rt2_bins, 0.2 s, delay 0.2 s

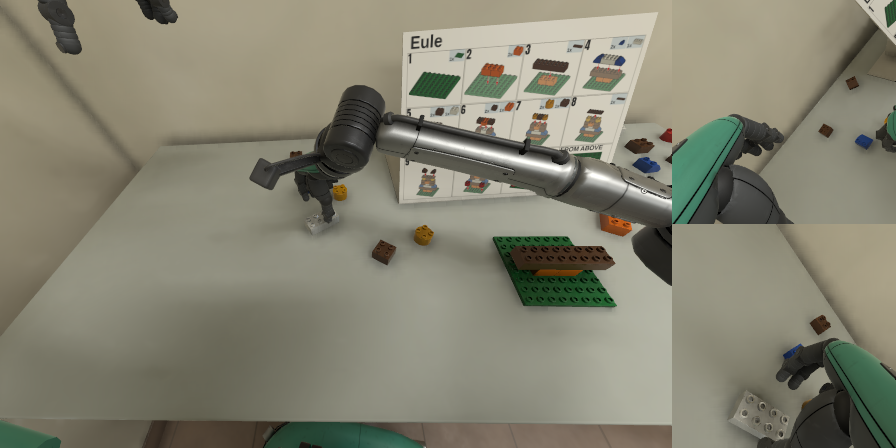R 527 127 53, 1 0 -100, 75 66 0, 57, tips 15 11 124, 23 83 126, 6 83 125, -9 40 66, -21 39 59. L 498 299 333, 0 -1 -100, -99 17 0, 96, tips 15 12 123, 21 -106 124, 4 -106 125, -13 -107 122, -28 -104 102. Base. Head 11 33. Camera 219 17 379, 62 16 -77, 18 -98 -6

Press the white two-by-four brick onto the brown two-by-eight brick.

0 127 127 120 129 130 131 121 128 132 128 128 125 127 128 125 127 128 128 128 128 128 128 128 128 128 128 128 128 0 128 128 128 128 128 128 128 128 128 128 128 128 128 128 128 128 128 128 128 128
